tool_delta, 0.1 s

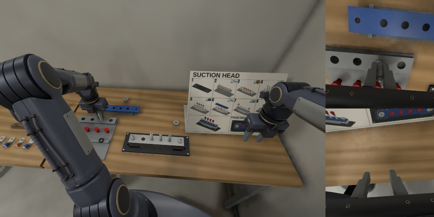R 337 491 292, 0 100 0, 100 0 -6, 40. L -321 595 479, 0 100 0, 100 0 -7, 11. Base. Camera 632, 0 74 67, 100 0 0

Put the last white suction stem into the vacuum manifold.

R500500500 L500501479500500500489
